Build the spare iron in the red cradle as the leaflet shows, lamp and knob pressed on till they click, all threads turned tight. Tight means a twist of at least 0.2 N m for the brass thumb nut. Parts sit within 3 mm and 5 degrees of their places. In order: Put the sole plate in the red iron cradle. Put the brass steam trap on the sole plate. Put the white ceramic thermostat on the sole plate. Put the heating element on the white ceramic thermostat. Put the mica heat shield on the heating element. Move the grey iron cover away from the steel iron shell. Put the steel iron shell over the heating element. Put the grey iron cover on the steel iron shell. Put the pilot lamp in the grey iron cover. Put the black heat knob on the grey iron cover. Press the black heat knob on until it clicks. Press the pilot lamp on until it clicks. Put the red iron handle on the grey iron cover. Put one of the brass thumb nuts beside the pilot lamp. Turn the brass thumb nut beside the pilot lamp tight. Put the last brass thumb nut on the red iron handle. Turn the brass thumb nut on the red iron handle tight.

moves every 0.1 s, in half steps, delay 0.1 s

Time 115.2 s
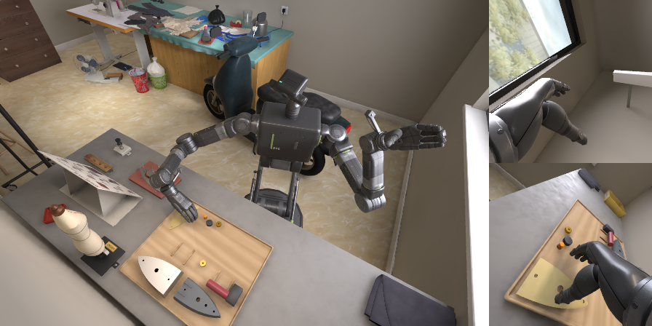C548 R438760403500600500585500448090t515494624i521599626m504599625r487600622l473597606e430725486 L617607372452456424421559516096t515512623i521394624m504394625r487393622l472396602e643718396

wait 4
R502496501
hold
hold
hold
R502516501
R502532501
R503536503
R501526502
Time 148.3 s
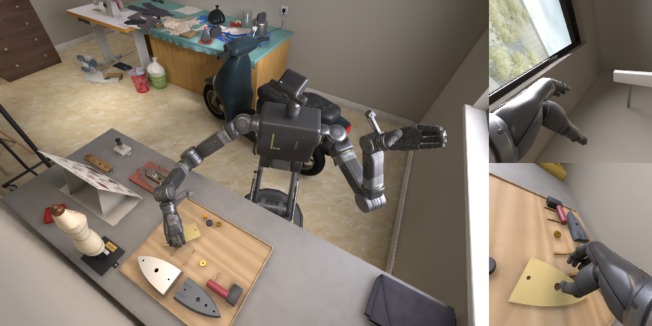C548 R436760370507599489534487407041t515519624i521575626m504575625r488573622l472576609e437734470 L617607372452456424421559516096t515512623i521394624m504394625r487393622l472396602e643718396

Rt500502500i500498500m500498500
Rt500502500i500498500
Rt500506499i500496499m500497499
Rt499501500i501500500m500499500
hold
Ri500502500
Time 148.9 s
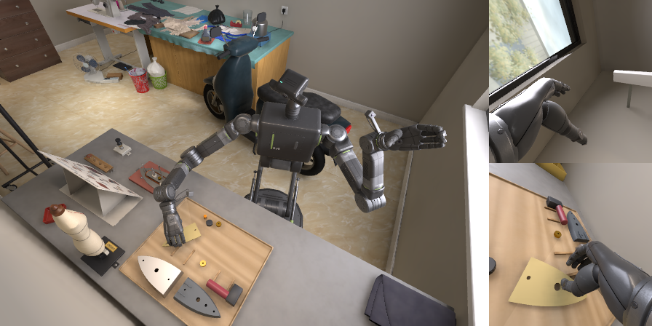C548 R436760370507599489534487407030t515524624i521569625m504571625r488571622l472574609e437734470 L617607372452456424421559516096t515512623i521394624m504394625r487393622l472396602e643718396

Rt500499500
hold
R501498502
R501508502
R501518502
R503524503
R501520504
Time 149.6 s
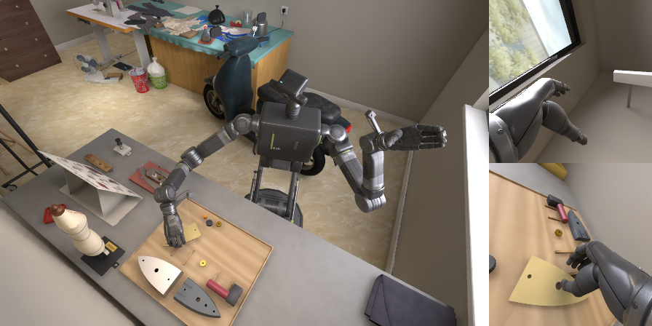C548 R436763370507599489534487407033t515523624i521571625m504571625r488571622l472574609e438735470 L617607372452456424421559516096t515512623i521394624m504394625r487393622l472396602e643718396

R501512502
hold
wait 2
R502500501
R502504501
R502508501
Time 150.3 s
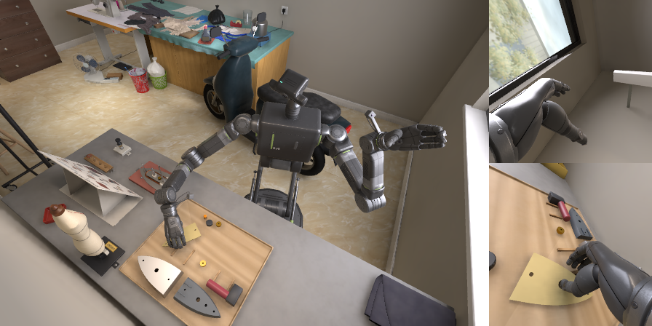C548 R436765370507599489534487407033t515523624i521571625m504571625r488571622l472574609e438736470 L617607372452456424421559516096t515512623i521394624m504394625r487393622l472396602e643718396

R501508502498500501500
R501506502
hold
hold
hold
